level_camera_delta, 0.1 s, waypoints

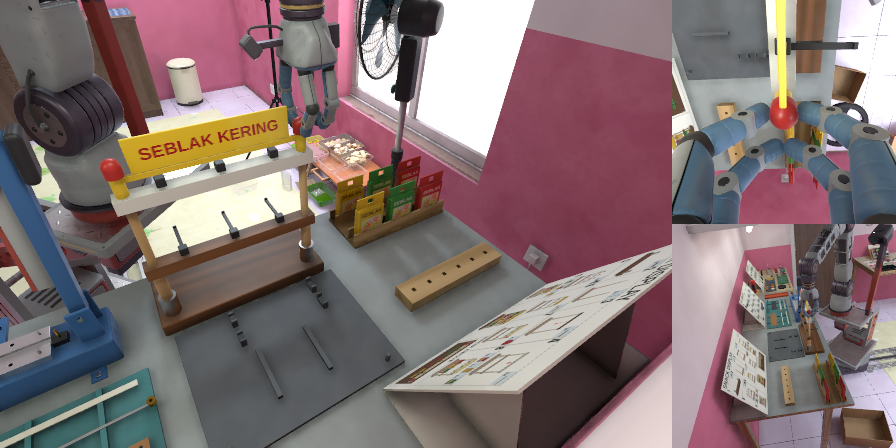R -38 247 554, 3 100 2, -51 0 86, 21, tips 18 -18 146, 18 19 146, -18 7 146, -18 -8 146. Base. Camera 572, 1 64 77, 100 -1 0

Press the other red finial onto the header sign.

R506488506500501500503t500497500i500503500m500503500r500497500 B499501499
